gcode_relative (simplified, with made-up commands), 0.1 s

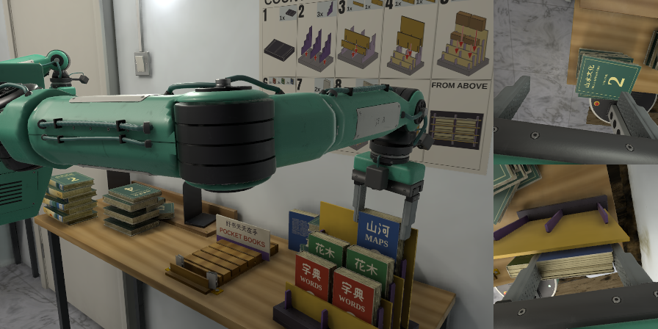R 515 -650 1005, 3 6 -100, -8 -99 -6, 82. L 442 490 1096, 1 0 -100, 0 -100 0, 110. Base. Camera -147 -945 1283, 70 67 -24, 69 -73 -1

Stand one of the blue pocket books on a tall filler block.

T1 G91 G1 X0.0 Y-0.3 Z-2.7 A0.0 B0.0 C0.0 S73.3
